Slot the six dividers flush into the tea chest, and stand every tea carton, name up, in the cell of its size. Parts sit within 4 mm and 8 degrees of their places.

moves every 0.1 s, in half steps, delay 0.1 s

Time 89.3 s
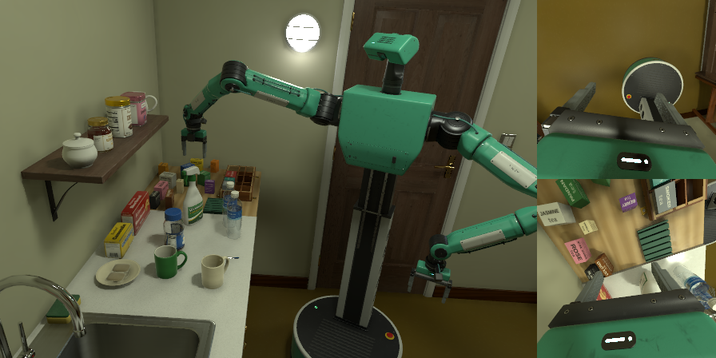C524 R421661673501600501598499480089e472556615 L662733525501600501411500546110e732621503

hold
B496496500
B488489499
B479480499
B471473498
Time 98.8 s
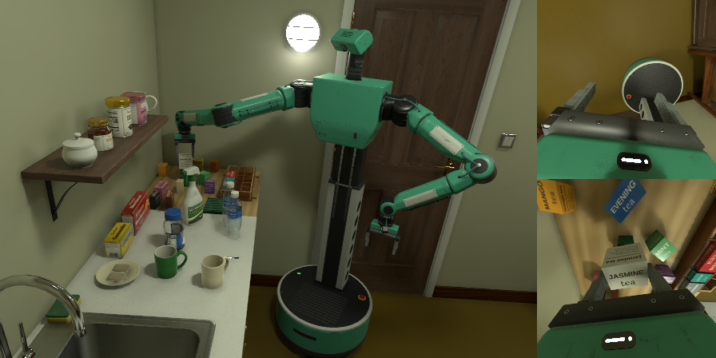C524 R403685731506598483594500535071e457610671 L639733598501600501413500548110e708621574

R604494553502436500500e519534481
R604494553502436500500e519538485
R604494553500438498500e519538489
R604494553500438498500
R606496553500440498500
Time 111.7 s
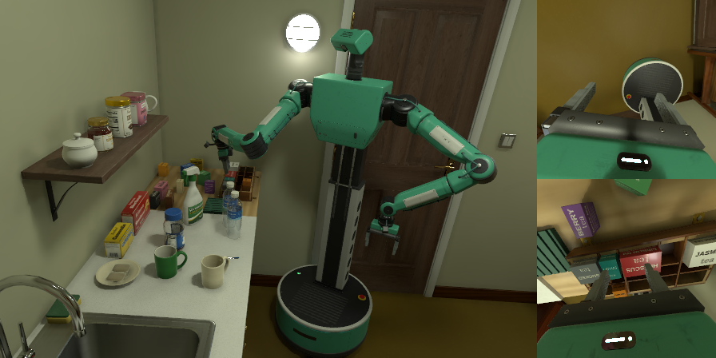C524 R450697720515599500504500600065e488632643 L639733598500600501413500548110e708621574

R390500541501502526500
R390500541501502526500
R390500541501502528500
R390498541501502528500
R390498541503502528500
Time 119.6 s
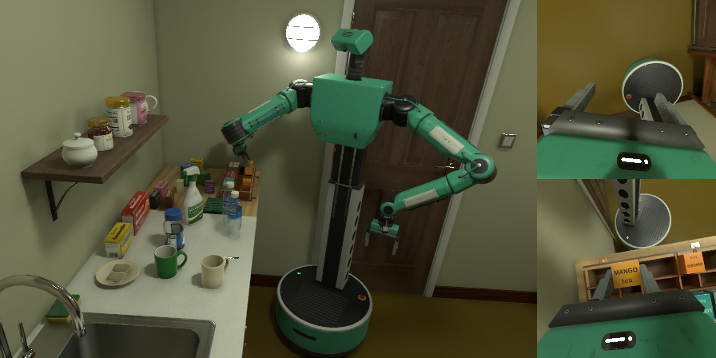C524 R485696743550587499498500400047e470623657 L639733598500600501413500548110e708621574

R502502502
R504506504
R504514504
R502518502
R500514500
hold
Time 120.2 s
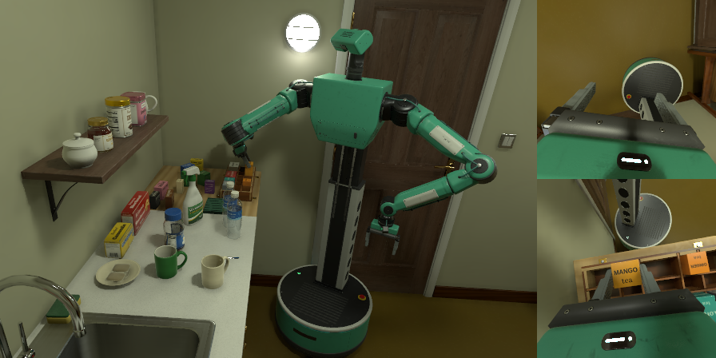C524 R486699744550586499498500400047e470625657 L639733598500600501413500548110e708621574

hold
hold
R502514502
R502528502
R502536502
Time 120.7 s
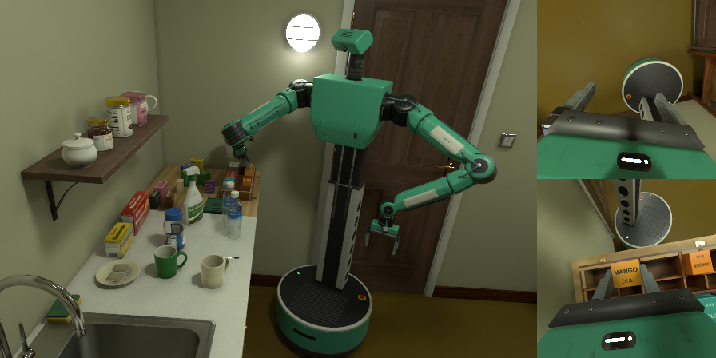C524 R486702744550587499498500400047e470626658 L639733598500600501413500548110e708621574

R500534502
R500526502
R502514502500500502510
R502506502500500500509
hold
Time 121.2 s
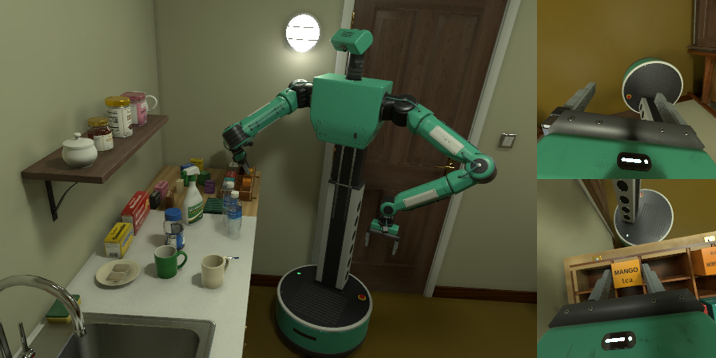C524 R485708744550587499498500400057e471629659 L639733598500600501413500548110e708621574

hold
R502494502
R500472502
R494450500500498502500
R464446494500484510500
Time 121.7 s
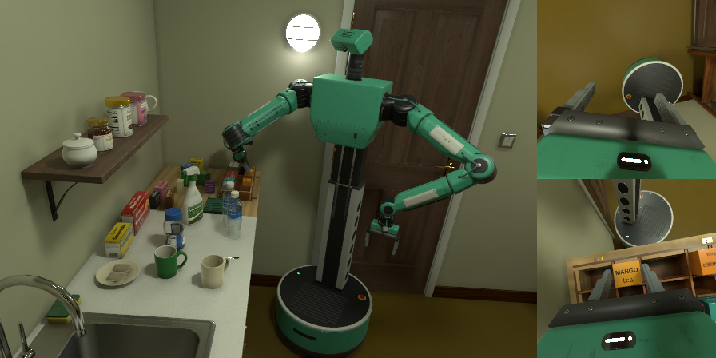C524 R485703744550587499498500400056e470626658 L639733598500600501413500548110e708621574

R432456489499470516500
R415472486497462518500
R411488486497460518515
R414496488495460520500
R417500486493460520500
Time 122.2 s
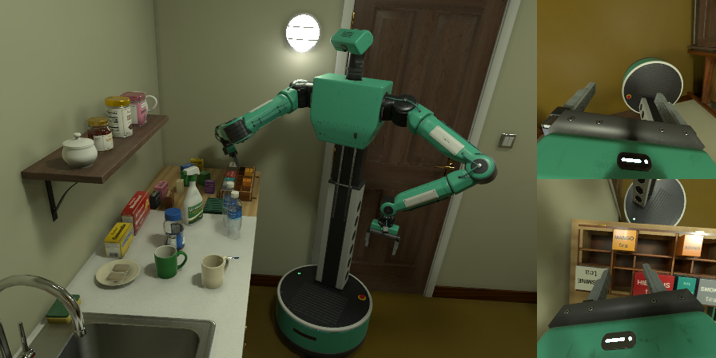C524 R464697740534594511530500405071e473619650 L639733598500600501413500548110e708621574

R421500486491460520500
R423502486491458520500
R423500484489460520500
R421500482487460517500e498498502
R419502482487460517500
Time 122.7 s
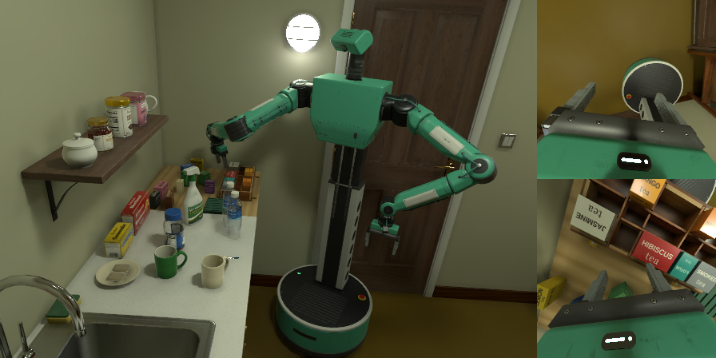C524 R443697735514599510563499422071e473617650 L639733598500600501412500548110e708621574

R417506482487460515500
R419510482487464513500
R427516483487470511500
R449522488490478508500
R472522495494486506500
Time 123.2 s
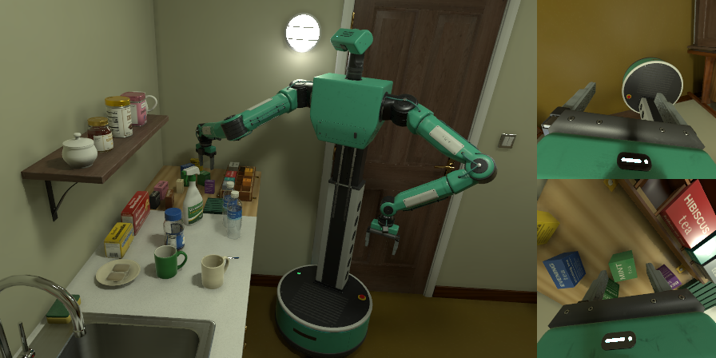C524 R423701730502600502583500445071e469618655 L639733598500600501413500548110e708621574

R490512498
R498502500
hold
hold
R502510502
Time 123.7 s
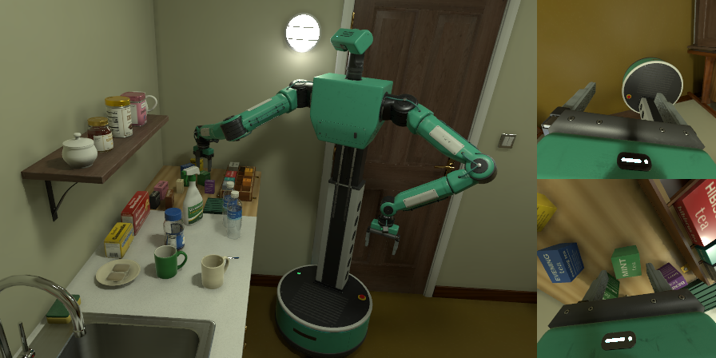C524 R422703730500600501585500447071e469619656 L639733598500600501412500548110e708621574

R504520502
R504530502
R502534500
R502528500
R502516502
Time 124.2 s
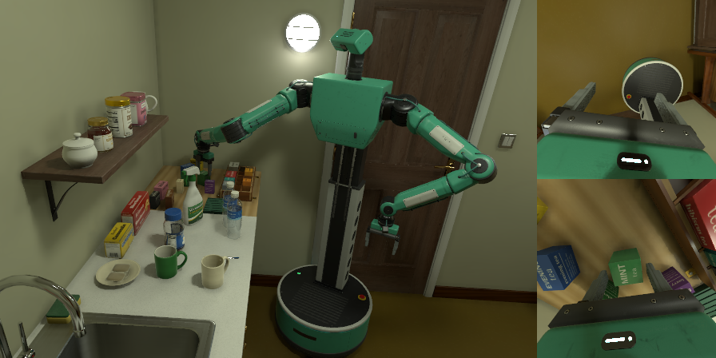C524 R422710730500600501585500447071e469623657 L639733598500600501413500548110e708621574

R502506502
hold
hold
R502498500498500500476
hold
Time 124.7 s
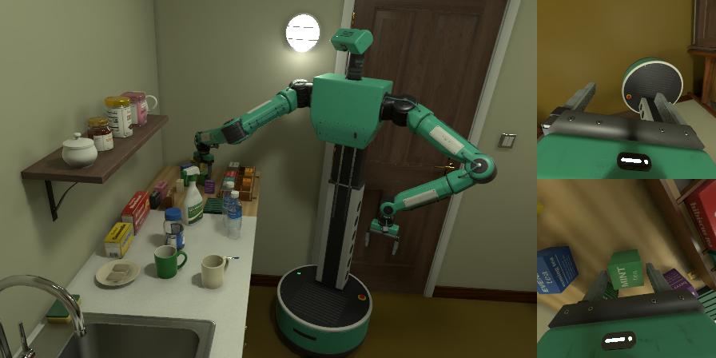C524 R422711730500600500585500447058e469623658 L639733598500600501412500548110e708621574

hold
hold
R502484502500496500500
R504458502500494500492
R512428507500488500500
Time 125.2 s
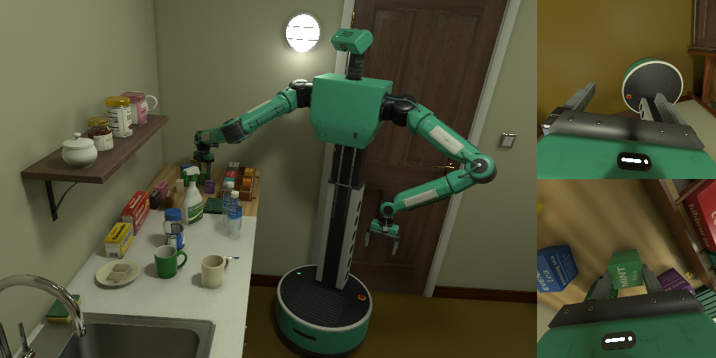C524 R422707730500600500586500449053e469621657 L639733598500600501413500548110e708621574

R526406511500478500500
R547404518500472500500
R569420525500468500500
R588444534500466500500e513500483
R600466541500464500500e512518493
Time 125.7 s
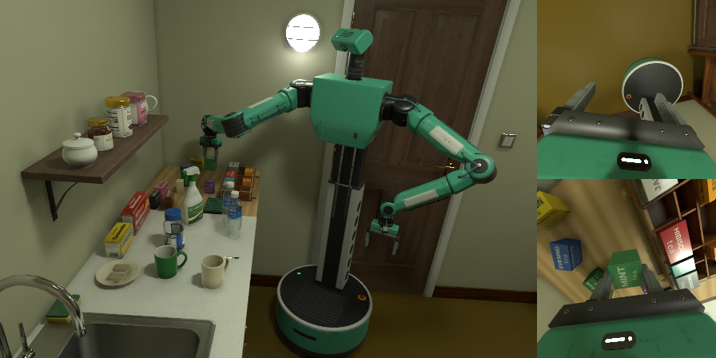C524 R436686735500600500596500472053e470614651 L639733598500600501413500548110e708621574

R606484541500466498500
R606498541500470498500
R590520534500476498500
R561544525500484500500
R531554513500490500500
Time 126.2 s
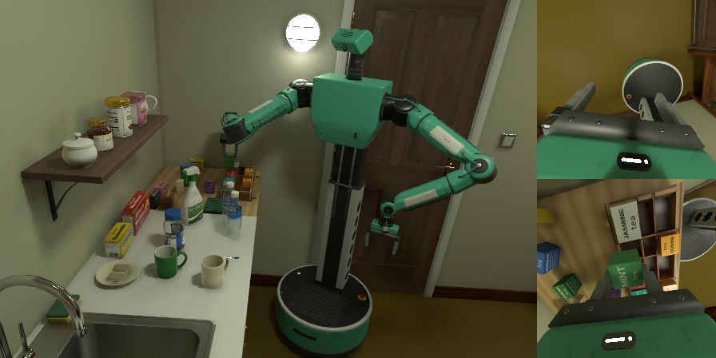C524 R460689744500600500600500496053e472623654 L639733598500600501412500548110e708621574

R512546505
R504530502
R502512502
hold
hold
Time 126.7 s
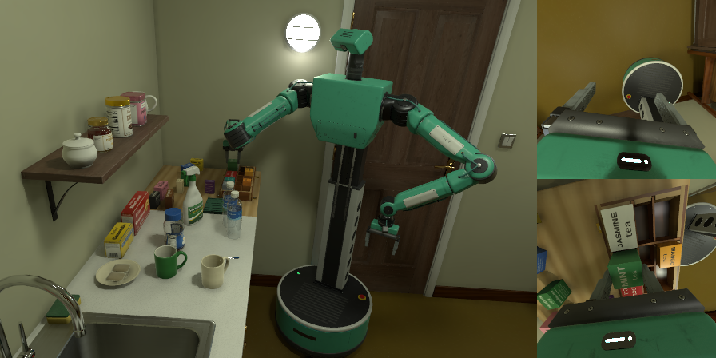C524 R461696744500600500600500498053e473627655 L639733598500600501413500548110e708621574

R500502502
R500508500
R500516502
R502520502
R502514502
hold
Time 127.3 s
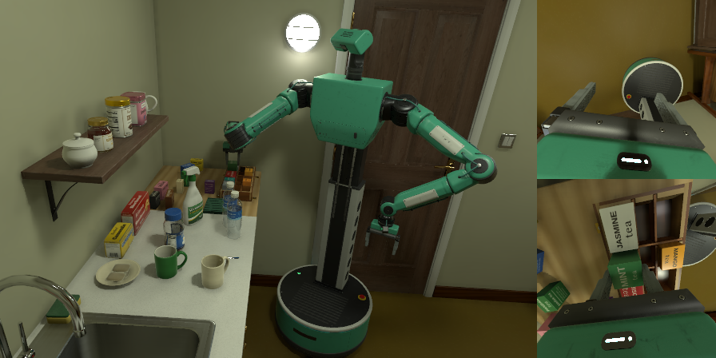C524 R461700744500600500600500498053e474628655 L639733598500600501413500548110e708621574

hold
hold
R500512502
R500528502
R502536502
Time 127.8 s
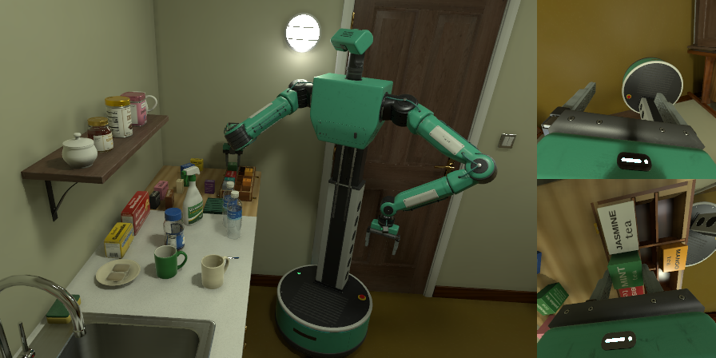C524 R461703744500600500600500498053e474629655 L639733598500600501413500548110e708621574

R502534502
R502526502
R502516500500500500510
R502506502500500500509
R500500502
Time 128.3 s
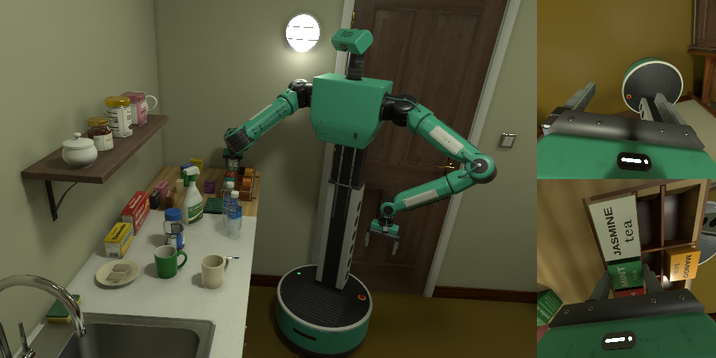C524 R461709744500600500600500498062e475632656 L639733598500600501413500548110e708621574

hold
R500494502
R500472502
R494450504502502500500
R462446508506512498500e488472493
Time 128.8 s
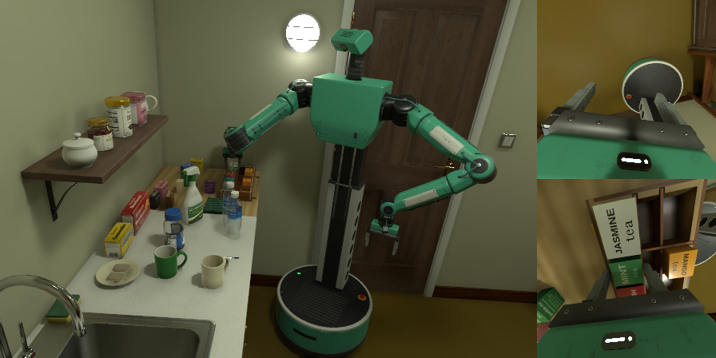C524 R460704744500600500600500497062e474630655 L639733598500600501413500548110e708621574

R423456512510520498500e482468499
R399472517512526499500e480474509
R393486519514528499497
R393496521516532497500
R393498521518534495500
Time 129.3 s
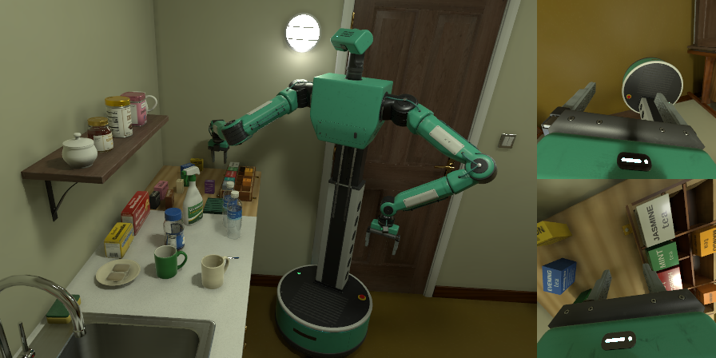C524 R436697748504599512597499474059e469624659 L639733598500600501413500548110e708621574

R393496519518534495500
R395496519518534495500e476510547
R397498519516532495500e471514561
R399502517514530495500e466512575
R409508516510526494500e468510581
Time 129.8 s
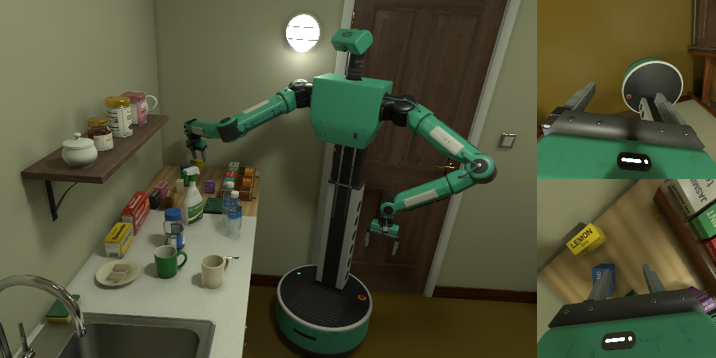C524 R408697753516595525584500446059e461625674 L639733598500600501413500548110e708621574

R423516512508520494500
R449520510504514498500
R474520505502508500500
R492512502
hold
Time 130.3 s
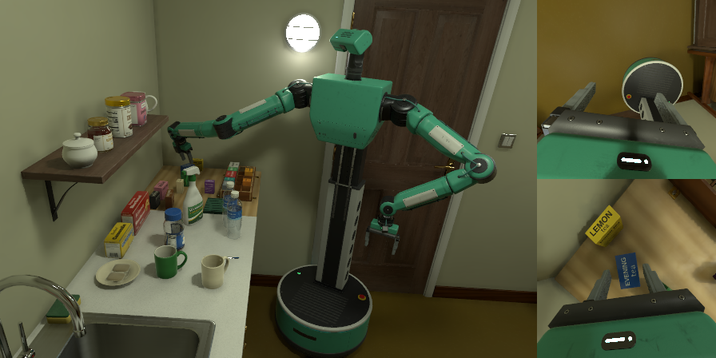C524 R395702755522593528578500437059e457628688 L639733598500600501412500548110e709621574

hold
hold
hold
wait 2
R504498498
hold
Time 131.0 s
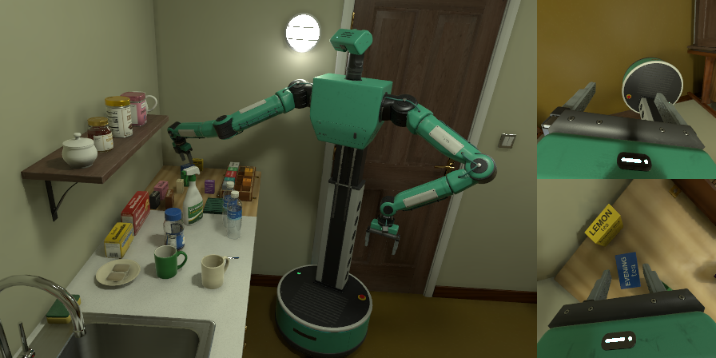C524 R395702755522594527578500437059e457628688 L639733598500600501413500548110e708621574

hold
hold
R502510502
R502522502
R502532502
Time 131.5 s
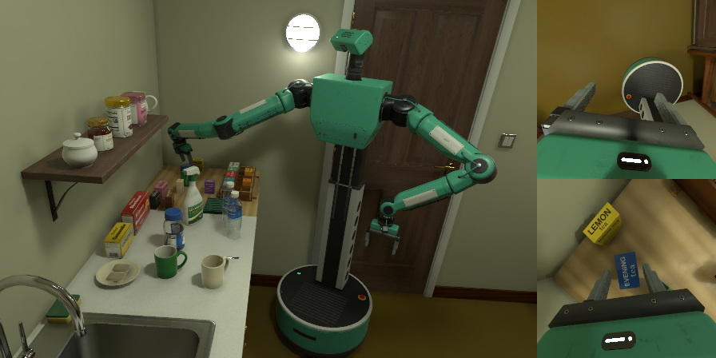C524 R395704755522594527578500437059e457629689 L639733598500600501413500548110e708621574

R502534502
R502528500
R504516500
R504506502
hold
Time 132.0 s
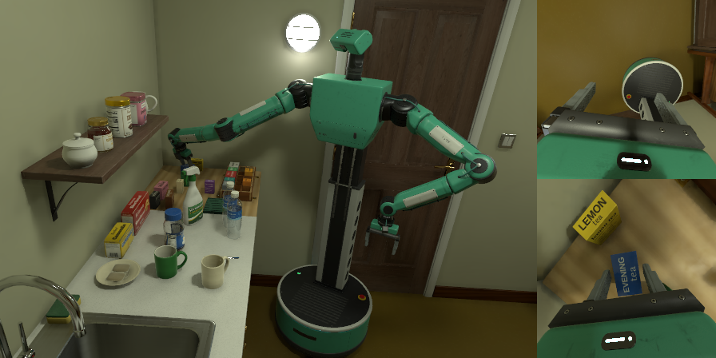C524 R395711755522594527578500437059e458632692 L639733598500600501413500548110e708621574

hold
R502496500500500500476
hold
hold
hold
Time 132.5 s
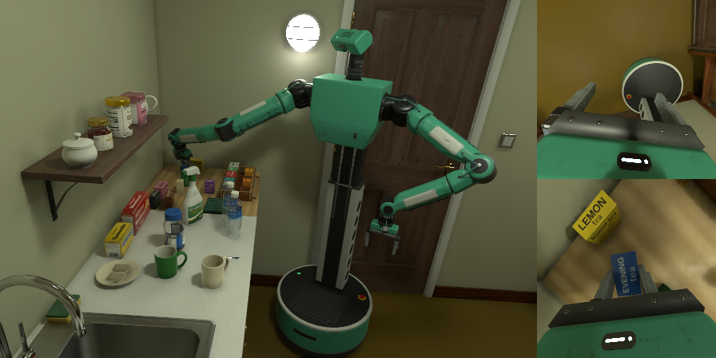C524 R395711755522594527578500437042e458632692 L639733598500600501412500548110e708621574

R504494500
R504470500500498500492
R508440500500496500500
R522414503500490500500
R542404504500486500500
